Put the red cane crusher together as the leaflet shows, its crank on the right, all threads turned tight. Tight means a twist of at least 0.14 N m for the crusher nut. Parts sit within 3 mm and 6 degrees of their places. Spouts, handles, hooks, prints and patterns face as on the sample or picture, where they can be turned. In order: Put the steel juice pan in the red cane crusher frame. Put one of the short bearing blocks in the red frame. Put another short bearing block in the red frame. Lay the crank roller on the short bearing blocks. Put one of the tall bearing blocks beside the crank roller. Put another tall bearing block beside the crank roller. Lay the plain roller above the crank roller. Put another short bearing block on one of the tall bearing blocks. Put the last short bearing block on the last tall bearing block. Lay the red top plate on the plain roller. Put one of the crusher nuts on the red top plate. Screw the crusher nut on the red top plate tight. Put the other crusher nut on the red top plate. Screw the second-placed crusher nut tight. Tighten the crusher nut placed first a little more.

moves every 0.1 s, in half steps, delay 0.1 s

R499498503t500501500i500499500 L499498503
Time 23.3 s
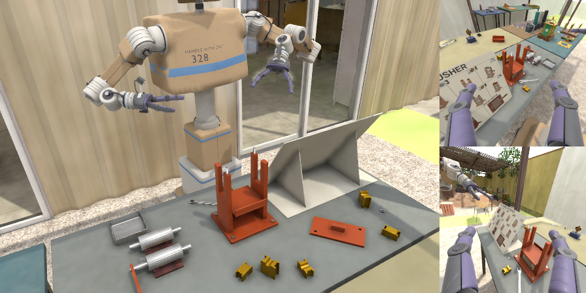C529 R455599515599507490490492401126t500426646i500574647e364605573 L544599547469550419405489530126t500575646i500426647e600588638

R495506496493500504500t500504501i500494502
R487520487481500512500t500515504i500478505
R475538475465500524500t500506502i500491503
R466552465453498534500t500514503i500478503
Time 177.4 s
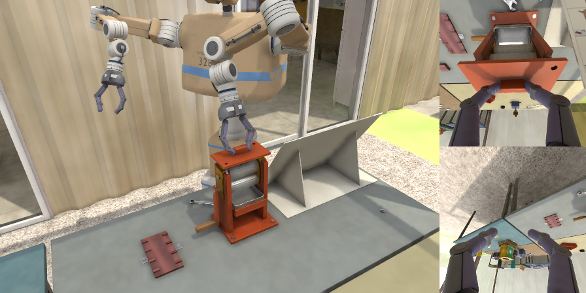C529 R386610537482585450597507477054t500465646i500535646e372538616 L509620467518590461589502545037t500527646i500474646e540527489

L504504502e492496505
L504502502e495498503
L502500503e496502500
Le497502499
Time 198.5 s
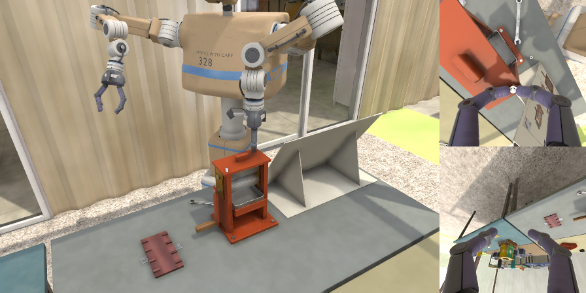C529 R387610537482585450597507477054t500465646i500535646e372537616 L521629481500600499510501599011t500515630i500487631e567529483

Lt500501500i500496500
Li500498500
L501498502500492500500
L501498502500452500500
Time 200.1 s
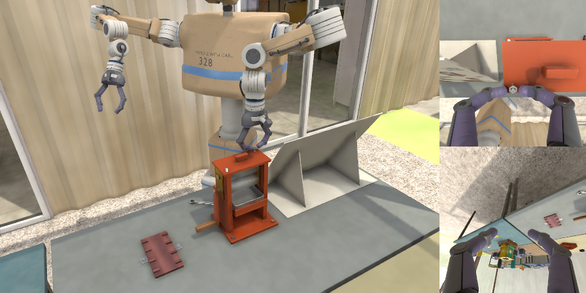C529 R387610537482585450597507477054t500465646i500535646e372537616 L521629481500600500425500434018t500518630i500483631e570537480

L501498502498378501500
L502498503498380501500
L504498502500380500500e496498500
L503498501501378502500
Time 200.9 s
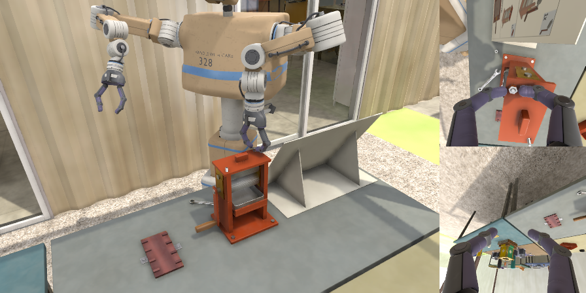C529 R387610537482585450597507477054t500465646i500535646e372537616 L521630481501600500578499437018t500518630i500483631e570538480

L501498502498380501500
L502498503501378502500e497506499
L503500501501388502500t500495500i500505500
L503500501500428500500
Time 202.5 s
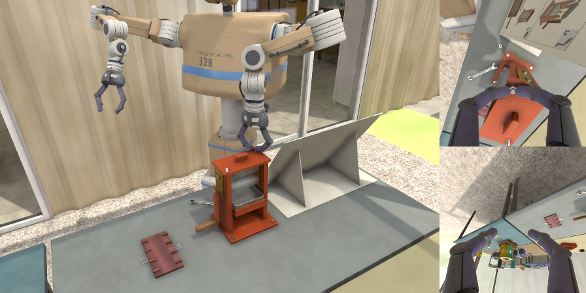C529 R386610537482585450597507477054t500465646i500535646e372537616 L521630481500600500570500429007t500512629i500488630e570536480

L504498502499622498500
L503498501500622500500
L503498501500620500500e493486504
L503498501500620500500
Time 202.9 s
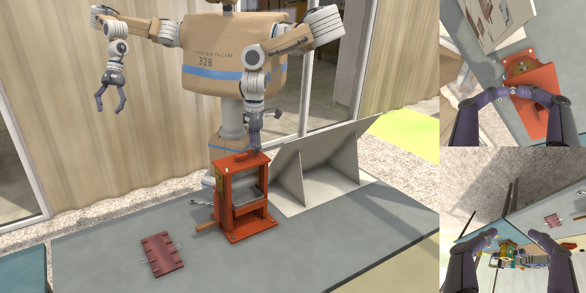C529 R387610537482585450597507477054t500465646i500535646e372537616 L521630481500600500491500400007t500512629i500488630e569534481

L503498501500622500500
L503498501500620500500
L503498501500622500500e492486505
L503498501500622500500e496498500
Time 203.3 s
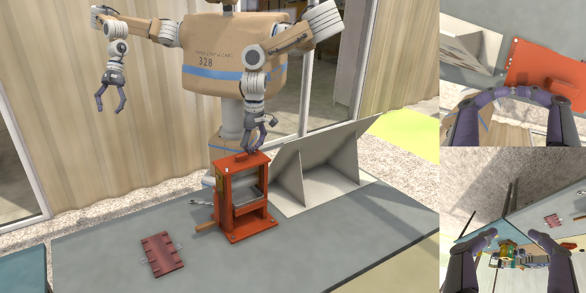C529 R387610537482585450597507477054t500465646i500535646e372537616 L521630481500600500419500442007t500512629i500488630e567531482

L503498501500624500500
L503498501500620500500
L501498502498620501500
L501498502500624500500e501506497
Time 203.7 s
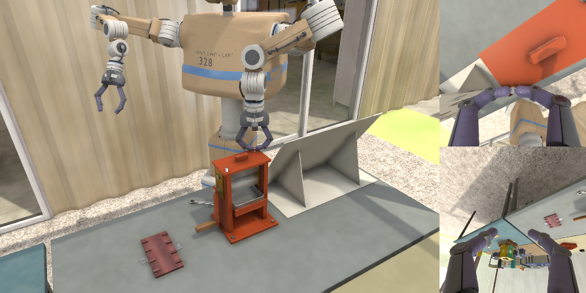C529 R387610537482585450597507477054t500465646i500535646e372537616 L521630481501600499403501526007t500512629i500488630e567531482

L501498502500622500500
L501498502500620500500
L501498502500620500500
L501498502500622500500
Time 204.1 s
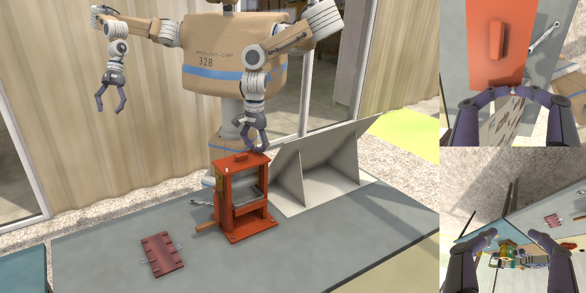C529 R387610537482585450597507477054t500465646i500535646e372537616 L521630481500600499458501591007t500512629i500488631e567531482

L501498502502612499500
L501498502500576500500i500521485
hold
L501498502500504500500
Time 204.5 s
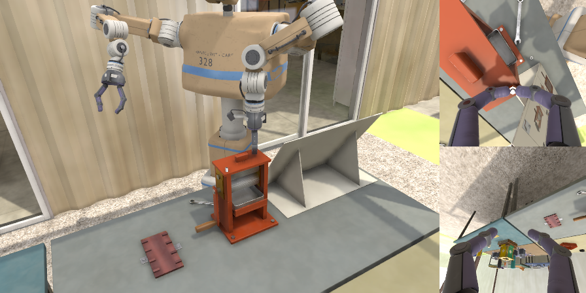C529 R387610537482585450597507477054t500465646i500535646e372537616 L521630481500600499510501599007t500512629i500488630e567530482

hold
hold
Lt500491495i500517490
L501496502500492500500t500497498i500506497
L501496502500452500500t500501500i500499500e497500499
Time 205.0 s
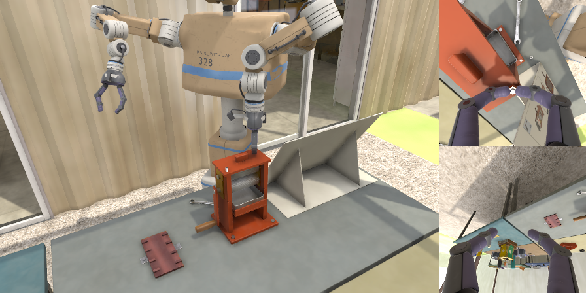C529 R387610537482585450597507477054t500465646i500535646e372537616 L521630481500600500510500600007t500512629i500488631e567530482

L501498502500406500500t500503500i500497500
L501498502498382501500t500504500i500496500
L504498502498378501500
L504498502500380500500e502510496
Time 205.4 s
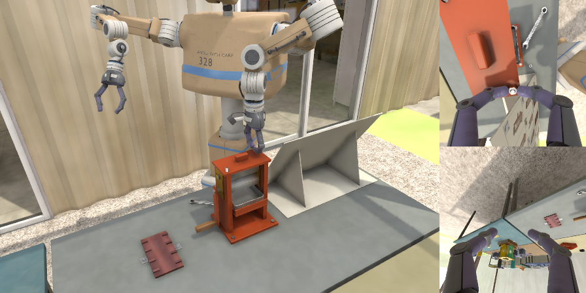C529 R386610537482585450597507477054t500465646i500535646e372537616 L521630481500600499447501585014t500516630i500485631e568532482

L504498502500378500500i500499500
L501498502500380500500
L501498502498378501500
L503498501498378501500e505508497
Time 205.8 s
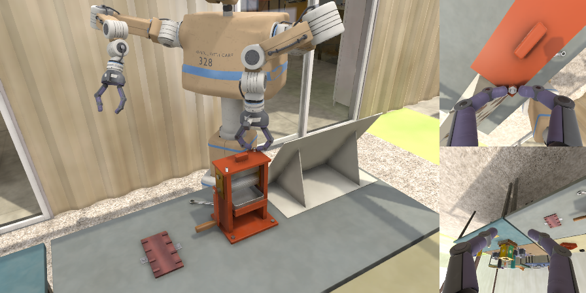C529 R387610537482585450597507477054t500465646i500535646e372537616 L521630481501600500401501514017t500517629i500484631e568534481

L504498502498376501500
L504498502500376500500
L501498502501380502500
L503498501500376500500e501510497
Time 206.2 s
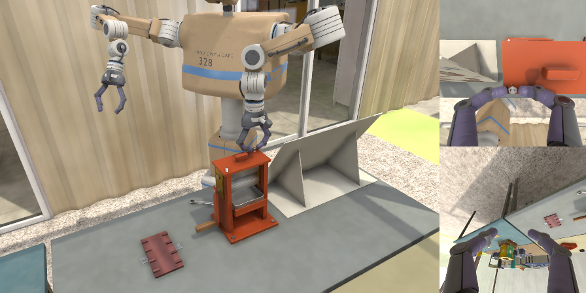C529 R387610537482585450597507477054t500465646i500535646e372537616 L521630481500600500426500432017t500517629i500484631e570537480

L503498501500380500500t500500501
L504498502500376500500
L502498503498380501500
L502498503500378500500e497500499
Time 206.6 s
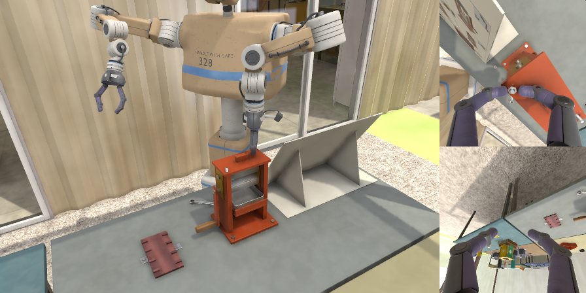C529 R387610537482585450597507477054t500465646i500535646e372537616 L521630481500600500504500400017t500517630i500484631e570539480

L501498502500376500500e494488501
L501498502500378500500
L503498501498378501500
L503500501498378501500e501510497
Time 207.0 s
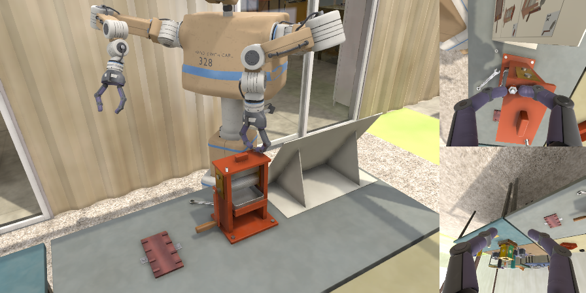C529 R386610537482585450597507477054t500465646i500535646e372537616 L521630481501600500579499439017t500517630i500484631e570539480

L503498501499376503500e495492503
L502498503501380502500
L502498503501388502500t500495500i500505500
L503500501500426500500
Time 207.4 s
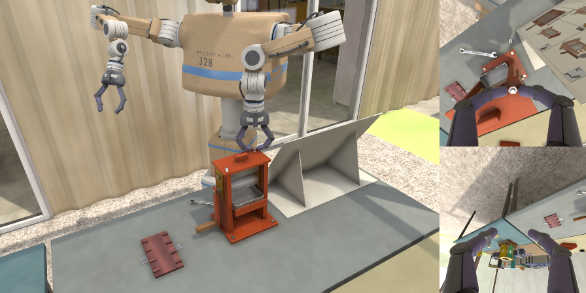C529 R387610537482585450597507477054t500465646i500535646e372537616 L521630481500600500598500521016t500517630i500484631e570539480

L503498501500470500500t500495500i500505500
Lt500501499i500501499
Lt500496496i500509494
Lt500490493i500516489
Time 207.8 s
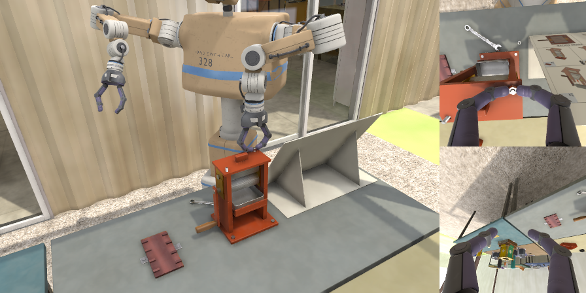C529 R387610537482585450597507477054t500465646i500535646e372537616 L521630481500600500590500543011t500514630i500487631e570540479

L503498501500508500500t500487491i500520486e494494501
L504498502500548500500t500488492i500519487e497488502
L503498501500594500500t500487492i500520487
L503498501500616500500
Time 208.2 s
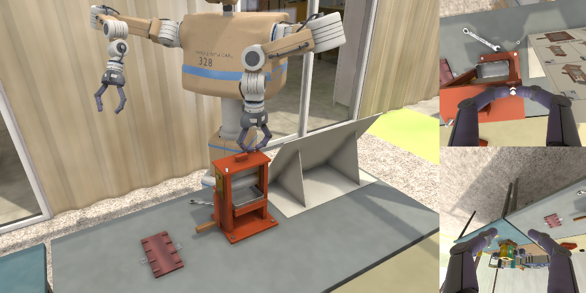C529 R386610537482585450597507477054t500465646i500535646e372537616 L521631481500600500598500522008t500513629i500488630e570538480

L503498501500622500500
L503498501500624500500e493486504
L503498501500624500500
L503498501500622500500
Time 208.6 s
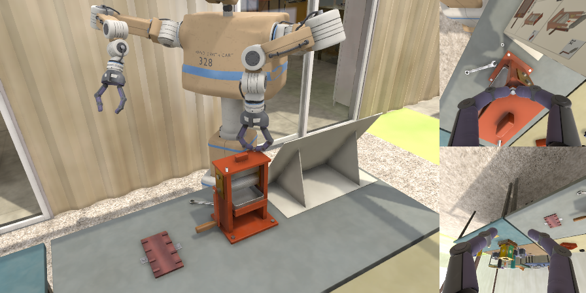C529 R387610537482585450597507477054t500465646i500535646e372537616 L521631481500600500580500440008t500512629i500488630e569536481

L501498502500624500500
L501498502500622500500e490486504
L501498502500620500500
L501498502500622500500
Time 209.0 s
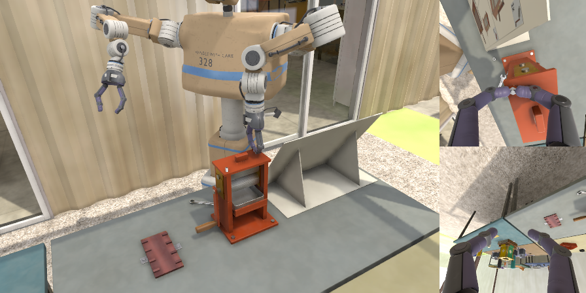C529 R387610537482585450597507477054t500465646i500535646e372537616 L521631481500600500505500400008t500512629i500488630e568533481

L501498502500624500500e490490504
L501498502500624500500
L501498502500620500500e497500499
L501498502500624500500
